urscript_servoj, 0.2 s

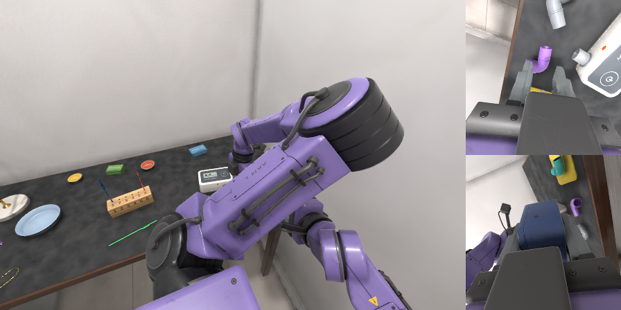R joints 64 -9 104 97 28 55 -72, 336 335 165, 15 89 -42, -22 -39 -89, 54. L joints 133 -10 -63 125 73 -69 117, 278 492 76, -7 -7 -100, -17 98 -6, 33. Torso joints 659. Camera 83 80 586, 29 72 -63, 93 -38 0
servoj([1.1128, -0.1607, 1.8068, 1.6886, 0.4853, 0.9675, -1.2618]) # right
rq_move(108) # right
servoj([2.3260, -0.1748, -1.0978, 2.1860, 1.2732, -1.2033, 2.0334]) # left
rq_move(166) # left
set_torso([0.659])

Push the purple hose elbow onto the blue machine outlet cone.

servoj([1.1114, -0.1599, 1.8083, 1.6902, 0.4861, 0.9665, -1.2606]) # right
rq_move(135) # right
servoj([2.3172, -0.1598, -1.0842, 2.2004, 1.2883, -1.1715, 1.9967]) # left
